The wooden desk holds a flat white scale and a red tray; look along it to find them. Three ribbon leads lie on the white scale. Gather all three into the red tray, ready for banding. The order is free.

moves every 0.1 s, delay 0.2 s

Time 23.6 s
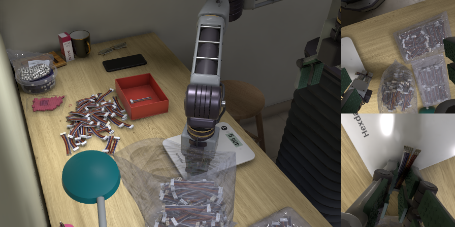C538 R518677405500600500596500472013e539599501 L570596375500600500541500409112e657561331

hold
R500489502500502500500
R499476504500505500500
R494464512499508500500e494481511
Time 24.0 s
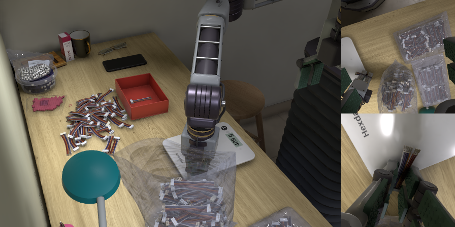C538 R518676405500600501596500471013e539598502 L570596375500600500541500409112e657561331

R489463523500511500500
R482472535500513500500
R477485543500514499500
R474493547500515499500
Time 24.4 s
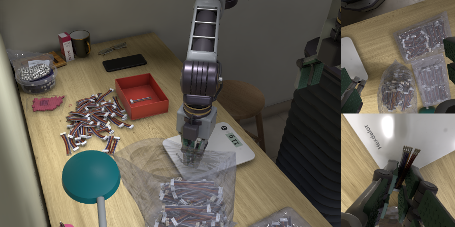C538 R513663413499600500590501457013e536590511 L570596375500600500541500409112e658561331

R474496547500514500500
R474497547500514500500
R474496548500514500500
R474496547501514500500
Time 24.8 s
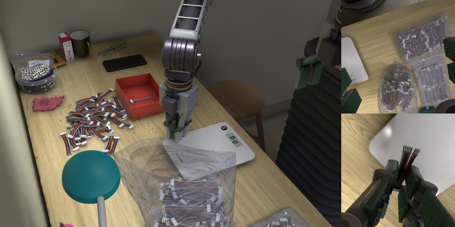C538 R502661433500600499579500439013e534589529 L570596375500600500541500409112e658561330

R474496547501514500500
R474497547500514500500
R475497547500513500500
R475497547500513500500
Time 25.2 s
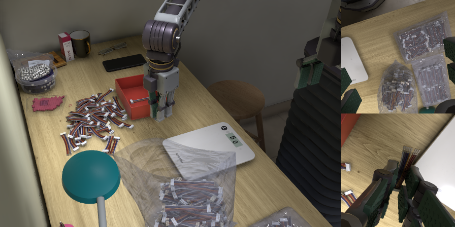C538 R492660453500600500565500424013e535589544 L570596375500600500541500409112e658561330

R475497547500514500500e504498522
R475500545501514500500e504498518
R477503541501513500500e505501516
R484510531500510500500e503505510
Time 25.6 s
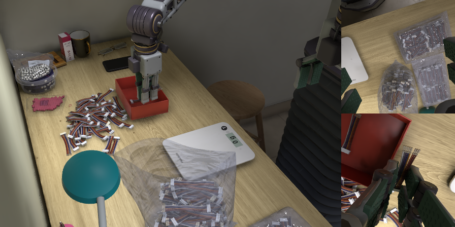C538 R481660472500600500549500413013e538588555 L570596375500600500541500409112e658561331

R491513518500507500500
R497510507
hold
R501499500500501501500
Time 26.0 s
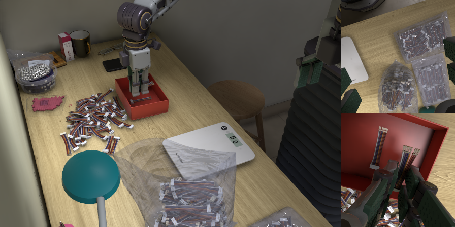C538 R476665481500600500539500408013e539590559 L570596375500600500541500409112e658561330

hold
R502498500500500500500
R502500500
R502508501499500502500
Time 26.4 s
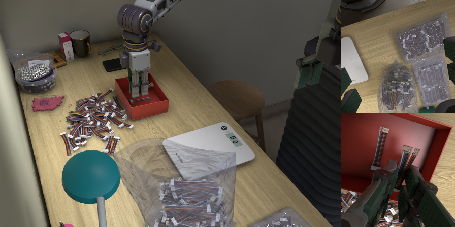C538 R476665481500600500538500408013e539590559 L570596375500600500541500409112e658561330

R503517501498500504500
R503521502497500505500
R503519501497500505500
R503515501498500504500
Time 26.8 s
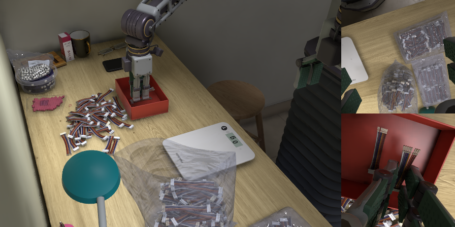C538 R477671482496600498538500408013e540592561 L570596375500600500541500409112e658561330

R502509501499500503500
R501505501499500502500
R502502500499500501512
hold
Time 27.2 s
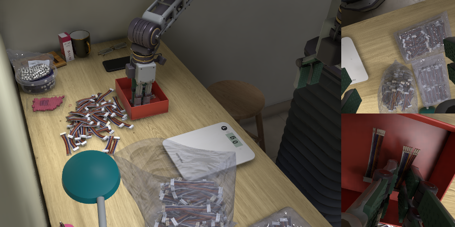C538 R477676482491600496538500408013e541594563 L570596375500600500541500409112e658561330

hold
hold
hold
hold
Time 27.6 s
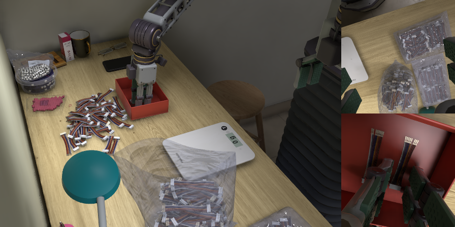C538 R477677482491599495538499408025e541594563 L570596375500600500541500409112e658561330

hold
hold
hold
R501499499
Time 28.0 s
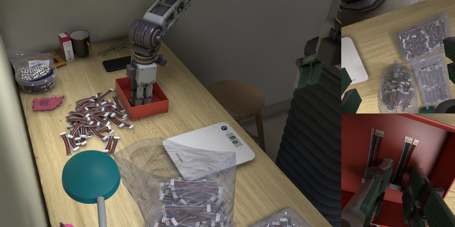C538 R477677482491599495538499408025e541594563 L570596375500600500541500409112e658561330

hold
hold
hold
R502486501
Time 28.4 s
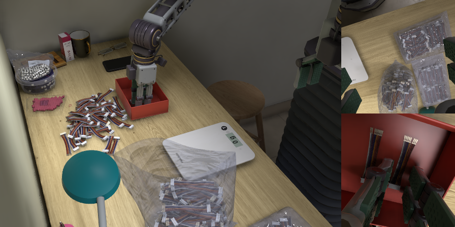C538 R477677481491599495538499408025e541594563 L570596375500600500541500409112e658561330

R502473503501500500505
R499463511501500499500
R496464521501499498500
R490476535501499498500
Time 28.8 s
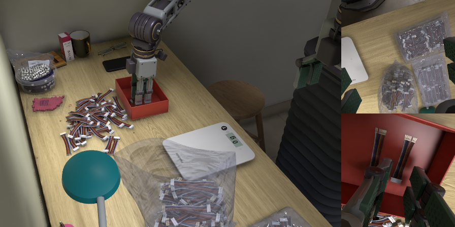C538 R477668483491600496538500408030e542591566 L570596375500600500541500409112e658561330

R486490545501500498500
R484499549501500498500
R485501546501499498500
R489505535e504498508
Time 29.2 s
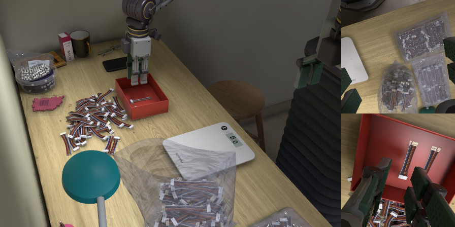C538 R472662500494600497539500408030e546590574 L570596375500600500541500409112e658561330

R493507523501500499500e501500501
R497505510
hold
hold
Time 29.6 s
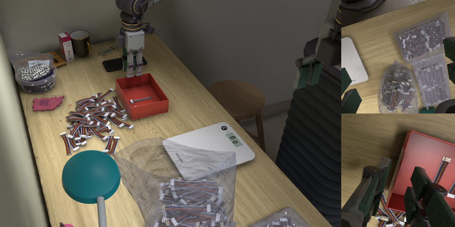C538 R468665511496600498540500408030e547589576 L569595375500600500541500409112e658561331

R501498500
R501499500
R501506499
R502514498500501500494
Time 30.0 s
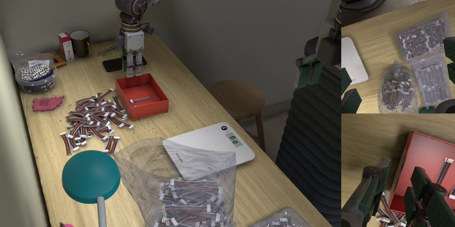C538 R468665511496600498540500408030e547590576 L570596375500600500541500409112e658561330

R502517498
R501515499500500500491
R501509500
R501504500
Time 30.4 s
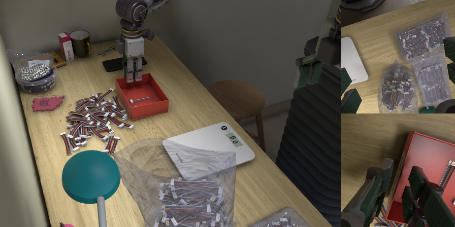C538 R468672511496600498539500408020e547592575 L569596375500600500541500409112e658561330

hold
hold
R501498500500500501480
hold
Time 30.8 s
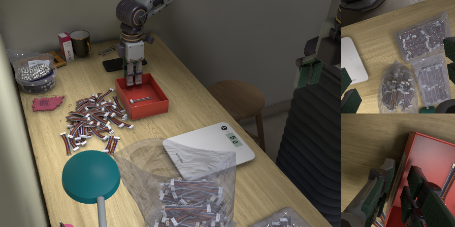C538 R468674511496600498539500408020e547592575 L570596375500600500541500409112e658561330

hold
hold
R502497500
R503493499500500499500
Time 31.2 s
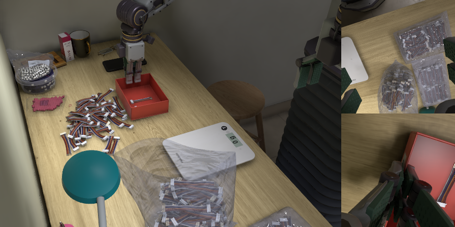C538 R468674511495600498539500408002e547592575 L570596375500600500541500409112e658561330

R505487497
R509485491501500498500
R515487485501500497500
R518492478501500497500
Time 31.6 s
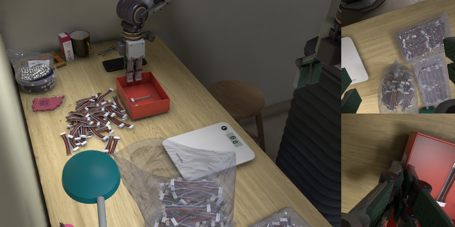C538 R470670509497600499539500408002e547591575 L569596375500600500541500409112e658561330

R520496477
R520498475
R520499476
R519500477e494498489
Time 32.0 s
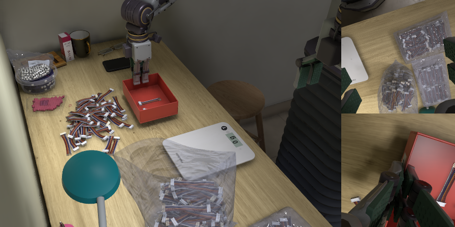C538 R478669500499600500539500408002e545591573 L569596375500600500541500409112e658561330

R517501480
R513503485
R508506491
R504504497
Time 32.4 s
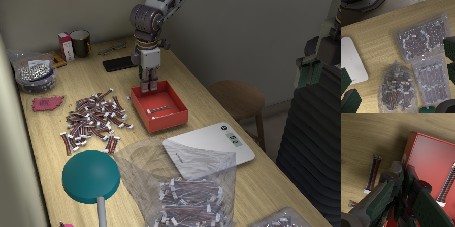C538 R484670491500600500539500408002e544591570 L570596375500600500541500409112e658561330

hold
hold
hold
R501498500
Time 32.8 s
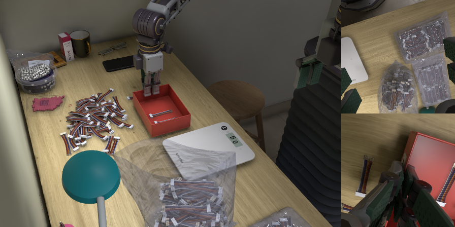C538 R485672490500600500539500408002e544591570 L570596375500600500541500409112e658561330

hold
hold
R501501500
R501503500
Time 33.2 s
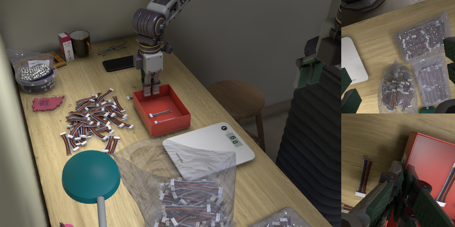C538 R485672490500600500539500408002e544591570 L570596375500600500541500409112e658561330

R501504500
R501503500
R501502500
R501501500
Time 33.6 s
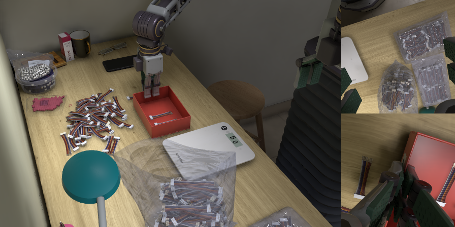C538 R485674490500600500539500408002e544592569 L570596375500600500541500409112e658561330

R501501500
R501501500
R501501500
R501498500
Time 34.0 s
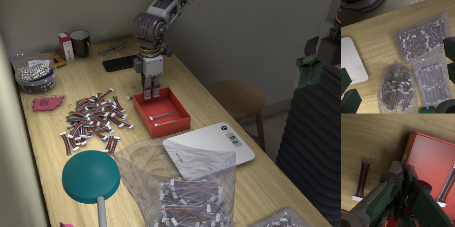C538 R485675490500600500539500408002e544592569 L570596375500600500541500409112e658561330

hold
hold
hold
hold
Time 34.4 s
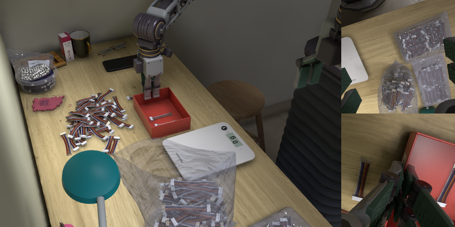C538 R485675490500600500539500408002e544592569 L569596375500600500541500409112e658561330

hold
R501498501500500500520
hold
hold
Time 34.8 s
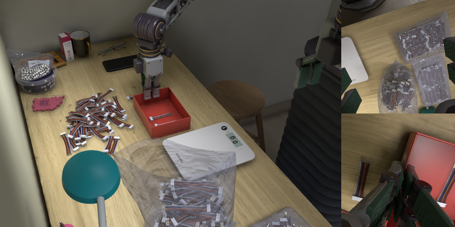C538 R485675490500600500539500408006e544592569 L570596375500600500541500409112e658561330

R501499500
hold
hold
hold
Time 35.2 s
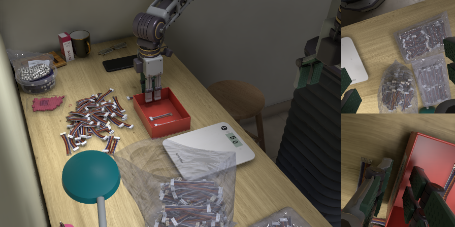C538 R485675490500600500539500408026e544593569 L570596375500600500541500409112e658561330

R501488500
R499477501500500500510
R490472505
R480475509
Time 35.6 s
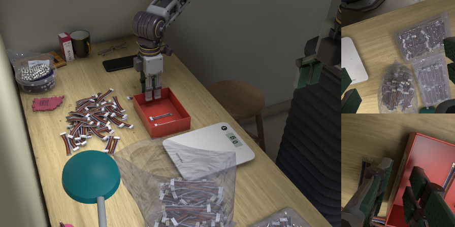C538 R485671490500600500539500408028e544591570 L569596375500600500541500409112e658561330

R468485514500501500500
R463498516
R473516512
R488529506500501500500
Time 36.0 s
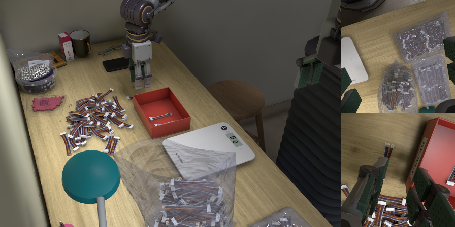C538 R472665496500600500538500408036e542590567 L570596375500600500541500409112e658561330

R498529502
R500520501
R501510500
hold
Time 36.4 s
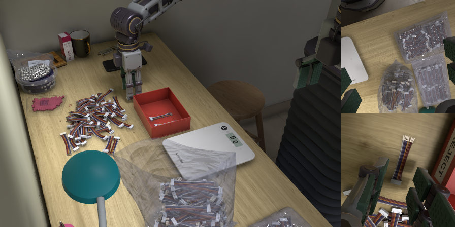C538 R469676497501600500537499407036e541594564 L569596375500600500541500409112e658561330

hold
hold
hold
R501500499500499500500
